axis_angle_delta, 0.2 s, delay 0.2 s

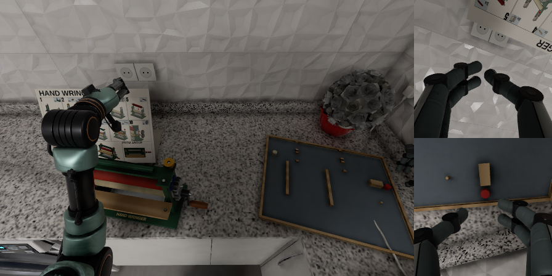R 462 -673 107, 0 0 -100, 95 -30 0, 40, tips 0 -29 145, 12 28 147, -12 28 146. L 608 266 358, 96 7 -26, -15 95 -28, 3, tips 0 10 145, 12 -10 147, -12 -10 147. Base. Head 0 49. Camera 132 -3 678, 66 0 -75, 0 -100 0

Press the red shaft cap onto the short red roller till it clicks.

right position: 0.1 0.1 -1.5; rotation: -0.99 -0.01 0.13 0.1; gripper: 4.0; thumb: 0.0 0.0 0.0; index: 0.0 0.1 0.0; middle: 0.0 0.0 0.0
left position: 0.0 0.1 -1.5; rotation: -0.92 -0.32 -0.21 0.1; gripper: 0.3; thumb: 0.0 0.0 0.0; index: 0.0 0.0 0.0; middle: 0.0 0.0 0.0
base: 0.0 0.0 0.0
head: -0.1 -0.1
